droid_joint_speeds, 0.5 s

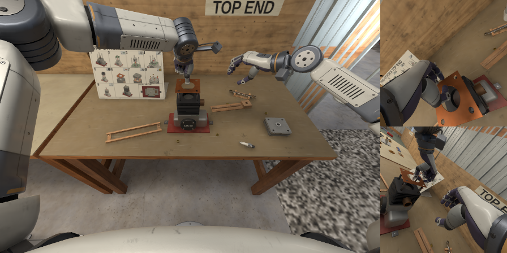R joints 75 58 -66 96 104 -38 -22, 638 -184 265, 33 38 -87, 56 66 50, 40, tips 15 19 124, 21 74 126, 4 74 125, -13 75 122, -28 76 109. L joints 116 11 -118 78 86 -61 70, 661 12 230, -3 4 -100, -100 0 3, 7, tips 18 -30 107, 18 -61 108, 6 -43 70, -10 -41 62, -22 -39 56. Torso joints 699. Base. Head 0 50. Camera 127 0 566, 64 0 -77, 0 -100 0

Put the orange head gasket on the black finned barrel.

[0.00, 0.00, 0.00, 0.00, 0.00, 0.00, 0.00, 0.58, 0.000, 0.000, 0.000, 0.000, 0.000, 0.000, 0.000, 0.000, 0.000, 0.000, 0.000, 0.000, 0.000, 0.000, 0.000, -0.07, 0.01, 0.07, 0.00, -0.10, -0.06, 0.03, 1.00, 0.000, 0.000, 0.000, 0.000, 0.000, 0.000, 0.000, 0.000, 0.000, 0.000, 0.000, 0.000, 0.000, 0.000, 0.000, 0.001, 0.000, 0.000, 0.000, 0.00, 0.00]
